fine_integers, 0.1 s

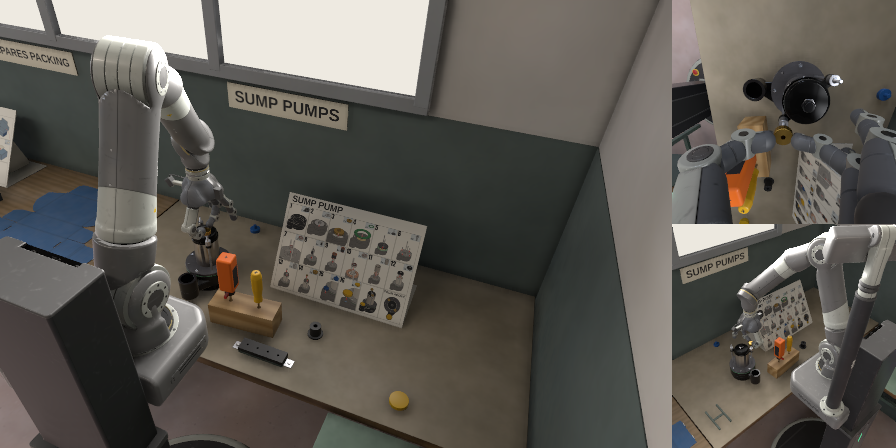R 460 127 222, 0 0 -100, 100 0 0, 18, tips 0 -23 158, 30 95 176, 0 19 160, -30 95 176. Base. Camera -397 -571 1029, 76 28 -59, 37 -93 4
45973,12722,22161,-22156,-22216,-9,1798,0,-2253,15798,3034,9517,17602,0,1875,16020,-3034,9478,17642,0,0,0

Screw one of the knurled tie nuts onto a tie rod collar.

46004,12709,22033,-22163,-22273,-19,347,0,-1755,15561,3034,9476,17620,0,1110,15680,-3034,9518,17599,-19,1,-3
